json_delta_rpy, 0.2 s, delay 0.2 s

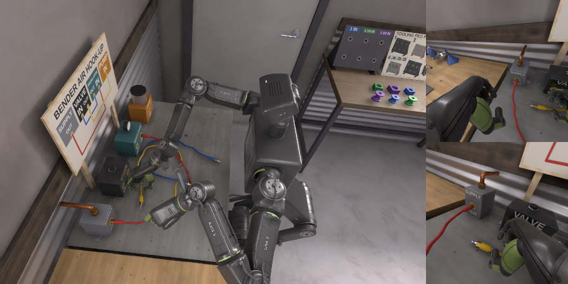R 531 158 915, 1 45 -89, 97 23 13, 12, tips 17 28 106, 17 66 108, 6 44 74, -10 40 66, -21 39 60. L 419 305 1052, 31 -31 -90, -71 -70 0, 12, tips 17 -27 107, 17 -66 108, 6 -44 74, -10 -40 66, -22 -39 60. Base. Camera 276 686 1911, -2 -64 -76, -99 -7 9

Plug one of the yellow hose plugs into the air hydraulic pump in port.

{"right": {"position": {"x": 0.4, "y": -0.7, "z": 0.6}}}
